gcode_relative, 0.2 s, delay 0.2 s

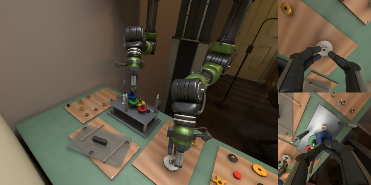R 441 -56 153, -1 0 -100, -79 -62 0, 0, tips 0 -6 146, 12 6 147, -12 6 147. L 563 231 48, -1 0 -100, 87 49 -1, 17, tips 0 18 145, 12 -17 147, -12 -17 146. Base. Camera 853 271 459, -69 -49 -53, -61 79 6

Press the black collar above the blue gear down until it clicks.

T1 G91 G1 X-1.1 Y-0.8 Z-8.5
T1 M100 (thumb) 0.0 1.1 -0.5
T1 M100 (index) 0.0 -1.3 -0.6
T2 G91 G1 X-0.4 Y0.1 Z0.3 A0.0 B0.0 C0.0 S17.1
